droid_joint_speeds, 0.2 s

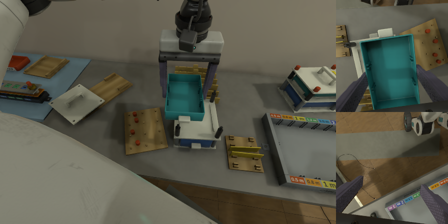R joints 139 88 -116 116 -78 109 -132, 329 -425 218, 0 0 -100, 30 95 0, 128. L joints 107 37 -97 103 -76 90 -90, 441 149 177, -1 0 -100, -43 90 1, 101. Torso joints 333. Base. Head 29 52. Camera 136 36 495, 54 30 -78, 48 -88 0

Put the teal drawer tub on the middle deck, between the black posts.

[-0.01, 0.01, -0.01, 0.01, -0.01, -0.01, 0.00, 0.00, -0.03, -0.43, -0.05, -0.31, 0.01, -0.10, 0.10, 0.25, 0.005, 0.000, 0.000, 0.00, 0.00, 0.00]
